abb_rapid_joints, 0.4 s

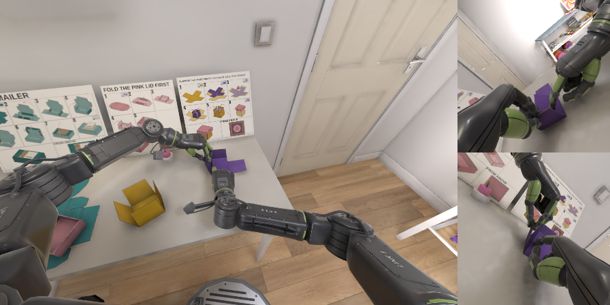R joints 46 10 -86 100 -15 -78 82, 470 87 806, 42 9 -90, 89 18 43, 0, tips 33 78 94, 29 111 121, 6 40 64, -10 37 59, -22 37 54. L joints 63 45 -74 75 124 -50 -68, 547 150 862, 8 -32 -94, -26 91 -33, 0, tips 15 -43 124, 23 -52 126, 6 -53 124, -10 -43 56, -22 -42 51. Torso joints 402. Base. Head 6 46. Camera 102 10 1372, 69 7 -72, 10 -99 0
T_ROB_R: MoveAbsJ [45.9,10.4,-86.2,99.6,-14.5,-77.8,81.6], vmax, fine, tool0;
T_ROB_R: g_MoveTo 0.0;
T_ROB_R: Set_thumb [32.6,78.1,94.3];
T_ROB_R: Set_index [28.8,110.9,120.6];
T_ROB_R: Set_middle [5.7,40.4,63.8];
T_ROB_R: Set_ring [-10.1,37.3,58.5];
T_ROB_R: Set_little [-22.0,37.5,54.3];
T_ROB_L: MoveAbsJ [63.1,45.2,-73.6,75.2,124.2,-49.9,-68.3], vmax, fine, tool0;
T_ROB_L: g_MoveTo 0.0;
T_ROB_L: Set_thumb [14.9,-42.7,124.0];
T_ROB_L: Set_index [23.0,-52.2,125.6];
T_ROB_L: Set_middle [6.3,-53.4,124.4];
T_ROB_L: Set_ring [-10.1,-42.8,55.9];
T_ROB_L: Set_little [-21.9,-41.9,50.6];
Set_torso [402.3];
Set_base [0.0,0.0,0.0];
Set_head [5.9,46.0];

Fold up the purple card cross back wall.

T_ROB_R: MoveAbsJ [45.0,9.5,-86.2,94.3,-15.2,-73.7,82.7], vmax, fine, tool0;
T_ROB_R: Set_thumb [32.7,77.6,94.5];
T_ROB_R: Set_index [28.8,110.6,120.7];
T_ROB_R: Set_middle [5.7,40.5,63.7];
T_ROB_R: Set_ring [-10.2,37.3,58.3];
T_ROB_R: Set_little [-21.9,37.5,54.7];
T_ROB_L: MoveAbsJ [63.4,44.7,-74.4,74.9,123.4,-49.8,-67.4], vmax, fine, tool0;
T_ROB_L: Set_thumb [22.7,-76.6,105.1];
T_ROB_L: Set_index [18.8,-32.8,115.8];
T_ROB_L: Set_middle [4.5,-37.4,115.5];
T_ROB_L: Set_ring [-10.6,-42.3,56.5];
T_ROB_L: Set_little [-21.5,-41.9,50.6];
Set_base [-0.2,0.0,0.0];
